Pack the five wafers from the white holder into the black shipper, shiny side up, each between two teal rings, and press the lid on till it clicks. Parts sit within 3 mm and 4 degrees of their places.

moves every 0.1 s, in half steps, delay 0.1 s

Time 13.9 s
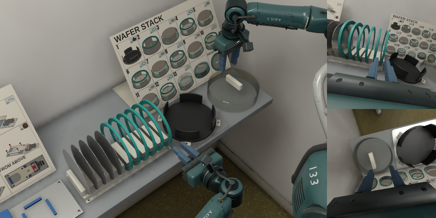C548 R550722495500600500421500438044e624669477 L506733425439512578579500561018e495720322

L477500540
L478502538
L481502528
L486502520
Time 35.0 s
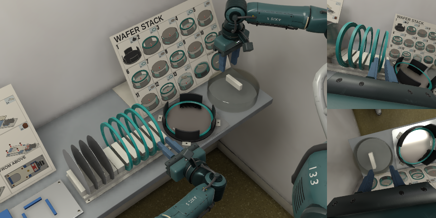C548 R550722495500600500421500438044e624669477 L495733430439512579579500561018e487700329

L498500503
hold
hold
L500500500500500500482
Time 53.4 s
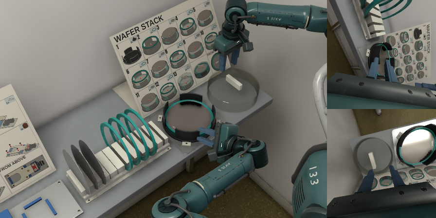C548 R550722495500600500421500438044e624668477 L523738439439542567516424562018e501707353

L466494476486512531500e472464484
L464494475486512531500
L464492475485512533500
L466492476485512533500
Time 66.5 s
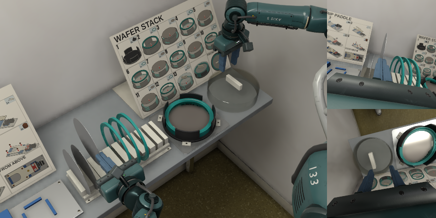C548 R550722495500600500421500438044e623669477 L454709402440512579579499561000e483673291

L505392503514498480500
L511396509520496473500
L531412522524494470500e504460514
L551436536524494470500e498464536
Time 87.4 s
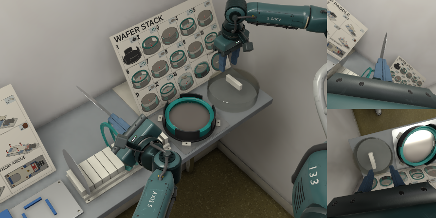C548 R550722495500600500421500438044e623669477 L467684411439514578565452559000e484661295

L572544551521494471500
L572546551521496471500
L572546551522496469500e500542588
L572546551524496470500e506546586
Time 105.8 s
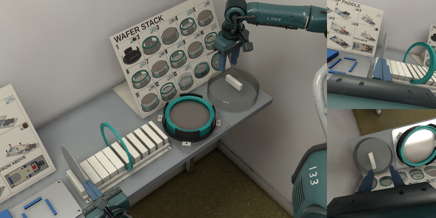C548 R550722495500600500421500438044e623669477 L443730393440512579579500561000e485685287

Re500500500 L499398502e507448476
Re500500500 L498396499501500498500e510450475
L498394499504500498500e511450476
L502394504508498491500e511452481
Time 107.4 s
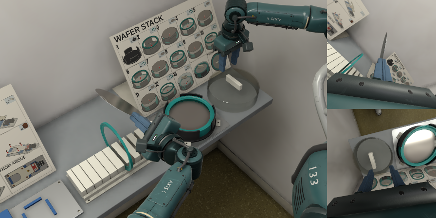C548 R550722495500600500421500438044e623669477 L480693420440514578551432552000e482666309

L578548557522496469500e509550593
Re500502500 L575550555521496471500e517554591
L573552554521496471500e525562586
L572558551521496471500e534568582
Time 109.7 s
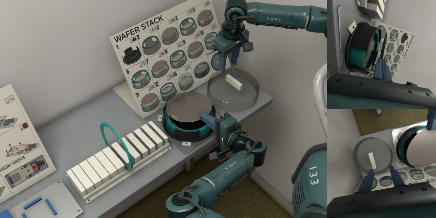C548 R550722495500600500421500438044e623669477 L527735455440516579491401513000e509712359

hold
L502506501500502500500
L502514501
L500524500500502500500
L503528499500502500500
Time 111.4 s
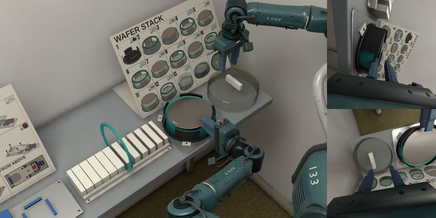C548 R550722495500600500421500438044e623669477 L527742455442516580491401513018e510714357

L500500500489500491500
L499502502481500485500e491482504
L499502502474500481500
L499502502474500481500
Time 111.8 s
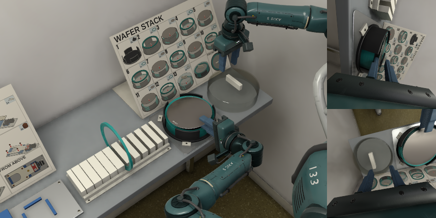C548 R550722495500600500421500438044e623669477 L527742456444529578483404523018e509713358

L499502502477500484500
L499502502480500486500
L500500500484500488500
L501500498487500490500
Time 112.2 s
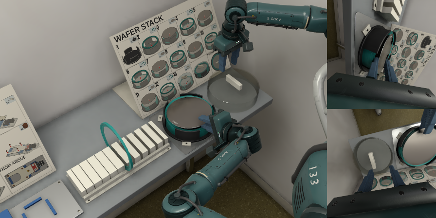C548 R550722495500600500421500438044e623669477 L527742456449548571472412538018e508709359

L502500497491500492500
L505494491494500494500
L510486483497500498500
L516478472497502505500
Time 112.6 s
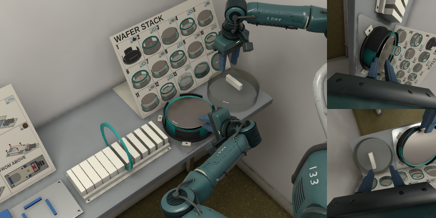C548 R550722495500600500421500438044e623669477 L528741454451555568468416544018e507708359

L517474463495504513500
L504474456490508522500
L488478454488510528500e474466489
L470486455486512531500
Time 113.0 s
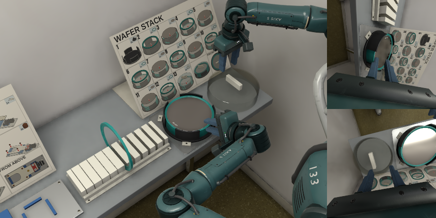C548 R550722495500600500421500438044e623669477 L530736446448552568480416550018e504705358

L457494459485512533500
L450498462485512533500
L451498465485512533500
L451498465485510533500
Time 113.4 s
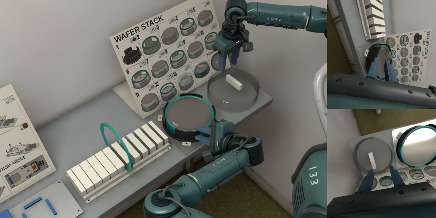C548 R550722495500600500421500438044e623669477 L521735437442546568505419559018e497698352

L451498465485510533500
L451498465485512533500
L453498466486512531500
L453498466486512531500e479464469
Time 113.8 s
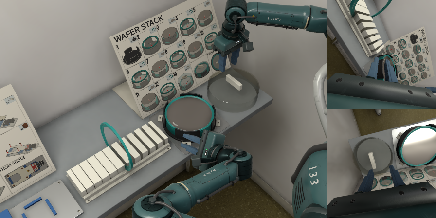C548 R550722495500600500421500438044e623669477 L510734429438538569530431566018e491692345

L453496466485512533500
L453496466485512533500
L452498463485512533500
L454498464485512533500
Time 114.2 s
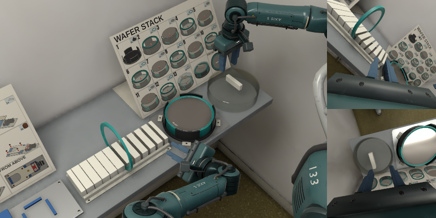C548 R550722495500600500421500438044e623669477 L500733422436530571551448568018e487685338

L453498466486512531500
L453498466486512531500e488488454
L453498466485512533500e487506439
L455498465486512531500e487518426
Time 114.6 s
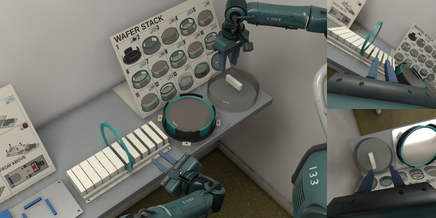C548 R550722495500600500421500438044e623669477 L490733414436521574568470567018e483680329

L455498465486512531500e492518426
L456498472489510531500e495512437
L457502482489508526500e498512448
L458502501492506518500e501518466
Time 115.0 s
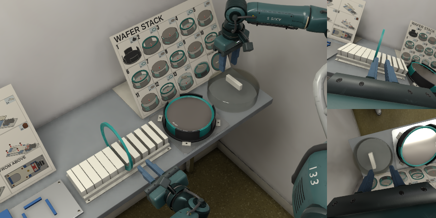C548 R550722495500600500421500438044e623669477 L480733408438514577577493563018e481683314

L462504517497504510500e502518485
L469504526
L477504524
L486504520
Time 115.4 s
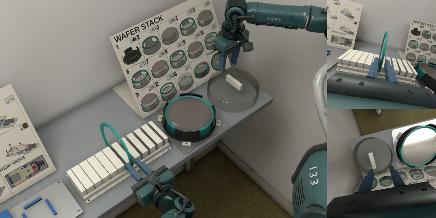C548 R550722495500600500421500438044e623669477 L472733411439512579579500561018e481686310

L490502513
L493500508
hold
hold
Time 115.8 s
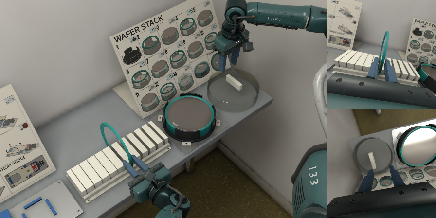C548 R550722495500600500421500438044e623669477 L470734414439512578579500561018e482686312

hold
L501500498500500500482
hold
L500500500
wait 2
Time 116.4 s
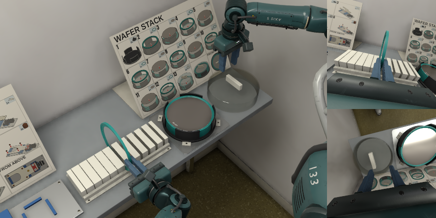C548 R550722495500600500421500438044e623669477 L471734414439512578579500561007e482686312

hold
L502492501
L502480501
L502456501500502500500
L502428501
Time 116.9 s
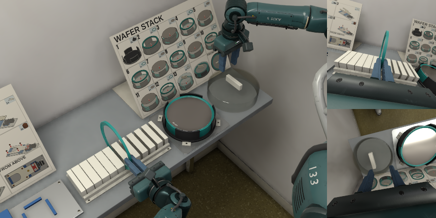C548 R550722495500600500421500438044e623669477 L471732414439512578579500561006e481685311

Re500502500 L499406502e498442480
L499396502
L506400506505498496500
L520412514510498487500
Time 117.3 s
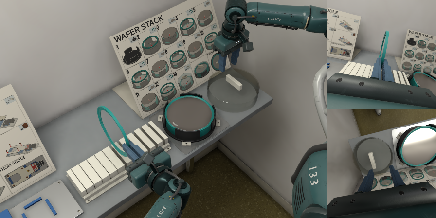C548 R550722495500600500421500438044e623669477 L471713414440512579580500561006e481674307

L531438522516498479500
L541478528521496475500
L547508531523496472500e498522547
L546522533524496470500
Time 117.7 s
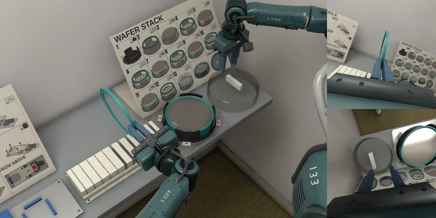C548 R550722495500600500421500438044e623669477 L477700418440512579577482561006e481670309

L544526532525496468500
L543530529525496468500
L543528529524496470500
L543528529524496470500
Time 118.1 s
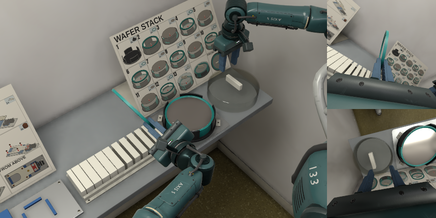C548 R550722495500600500421500438044e623669477 L487706425440512579568454557006e482679320

L545530530524496470500
L545530530522496469500e516546544
L543530529522496469500e519542543
L543530529524496470500
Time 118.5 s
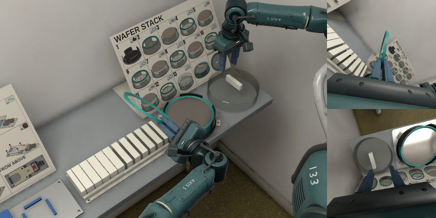C548 R550722495500600500421500438044e623669477 L496712432440511579552431549006e485690330

L543530529524496470500
L543530529524498470500
L543530529524498470500
L543532529524496470500
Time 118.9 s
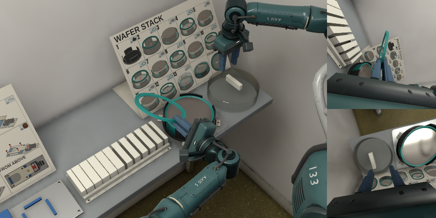C548 R550722495500600500421500438044e623669477 L506719438441511580533413536006e490701338

L542532531522496469500
L542532531522496469500
L542534531523496472500e542540531
L544536532522496474500
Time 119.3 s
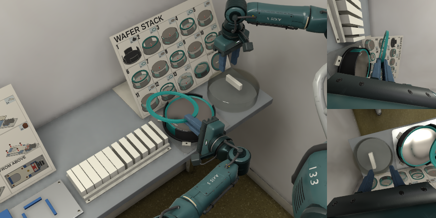C548 R550722495500600500421500438044e623669477 L515726445441510580510403520006e499713344

L546534533516498479500
L547534531509500489500
L536528525
L524520518501500498500
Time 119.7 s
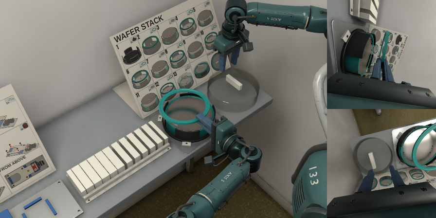C548 R550722495500600500421500438044e623669477 L524733452440509580495400508006e509720351

L513510510
hold
hold
L500500500
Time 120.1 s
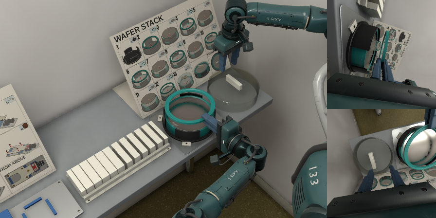C548 R550722495500600500421500438044e623669477 L528736455440509580494400507006e513722354

hold
L500504500498500499500
L498508499
L498514499497500498500
L500520500495500497500
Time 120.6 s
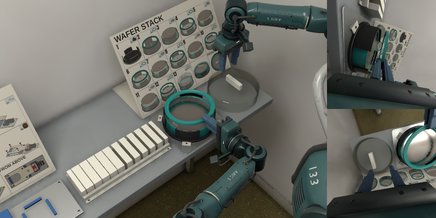C548 R550722495500600500421500438044e623669477 L528737455440511580494401508006e513722354

L500518500
L500514500
L500510500
hold
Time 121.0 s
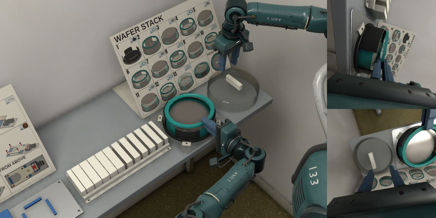C548 R550722495500600500421500438044e623669477 L528741455441513579492401511006e513723353

hold
hold
R502504501 L500500500500500500512
R505510503 L500500500498500499500
R510520506 L499500502494500494500
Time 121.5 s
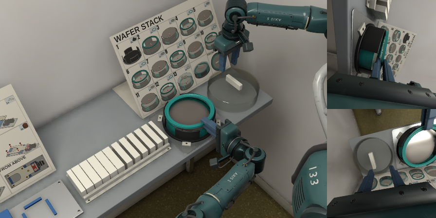C548 R551722496500600500421500438044e624669477 L528741455441513579493401510013e514723353

R515530506 L499500502487500490500
R518540508500502500500 L499502502478500485500e492484507
R522544510 L497502501473500480500
R521544512 L499500502470500476500
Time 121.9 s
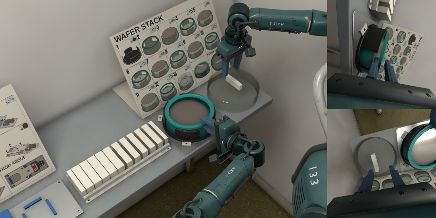C548 R554729497500600500421500439044e626671477 L527741455442527577484404522018e513722354

R517538510 L500502500469500478500
R515530506 L502502501474500481500
R512522507 L500502500478500483500
R507514504 L500502500482500487500
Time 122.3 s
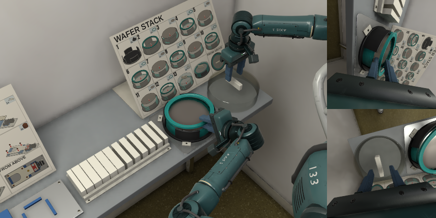C548 R558737499500600500421500439044e629675477 L527742455449551569469414541018e512718356

R503510502 L500502500485500489500
L498502499487500490500
L501498498491500492500
L506494494491500495500
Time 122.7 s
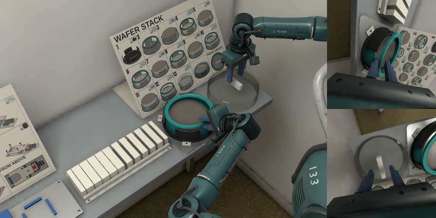C548 R559739500500600500421500439044e630675477 L527742455454563563462422550018e512716358

L509486489493500496500
L514478480
L517472471
L516458449
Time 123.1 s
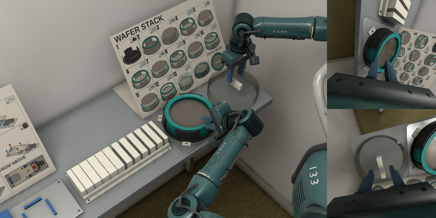C548 R559739500500600500421500439044e630675477 L530738452455566560461425553018e512715358

L509450429500498500500e468490475
L478462418
L445482415
R500500500 L425498418
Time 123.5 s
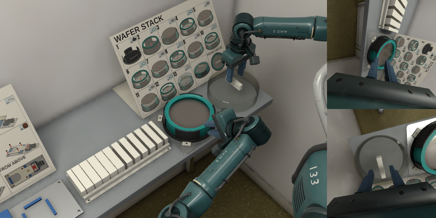C548 R559739500500600500421500439044e630675477 L528730436455566560461425553018e505714352

L422504423
L428506433
L435504440
L449504452
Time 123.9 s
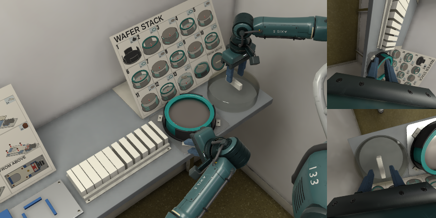C548 R559739500500600500421500439044e630675477 L513730421455566560460425553018e494714332

L461502464
L475502476
L483502486
hold
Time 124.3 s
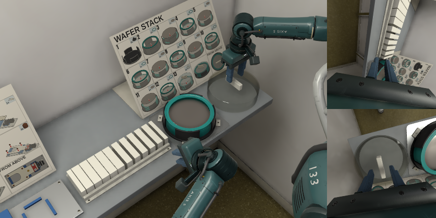C548 R559739500500600500421500439044e630675477 L505731413455566560460425553018e490713320

L497500498
hold
hold
R500512500500500500486
R500524500
